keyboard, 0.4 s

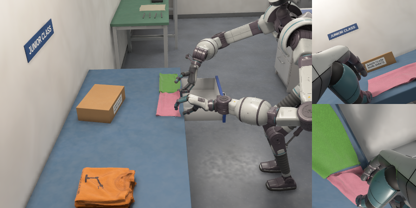R 106 1023 1958, -79 20 -58, 33 93 -13, 41, tips 21 27 153, 30 88 155, 6 88 155. L 107 1044 1704, -70 67 25, 70 72 1, 41, tips 21 -27 153, 30 -89 155, 6 -88 154. Base. Camera 1892, -2 51 86, 100 4 0

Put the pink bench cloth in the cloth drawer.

R> d28 r10 w4 L> d24 r14
